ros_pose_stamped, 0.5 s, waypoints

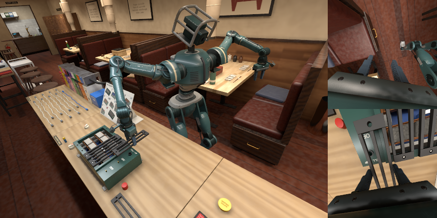R 168 -583 146, 0 0 -100, -97 -24 0, 58. L 222 536 240, -1 1 -100, -26 -97 0, 52. Base. Camera 914 -737 814, -74 40 -54, 52 85 -9
right_pose: {position: {x: 0.1681, y: -0.5834, z: 0.1464}, orientation: {x: -0.789, y: 0.614, z: 0.003, w: 0.000}}
right_gripper: {position: 0.0577}
left_pose: {position: {x: 0.2223, y: 0.5359, z: 0.2397}, orientation: {x: -0.992, y: 0.130, z: 0.003, w: 0.002}}
left_gripper: {position: 0.0520}
base: {forward: 0.0000, left: 0.0000, turn_left: 0.000}

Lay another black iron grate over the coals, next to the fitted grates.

right_pose: {position: {x: 0.0221, y: -0.7203, z: 0.1499}, orientation: {x: -0.789, y: 0.614, z: 0.002, w: -0.002}}
right_gripper: {position: 0.0487}
left_pose: {position: {x: 0.2222, y: 0.5362, z: 0.2396}, orientation: {x: -0.992, y: 0.130, z: 0.003, w: 0.002}}
base: {forward: 0.0002, left: 0.0001, turn_left: 0.000}
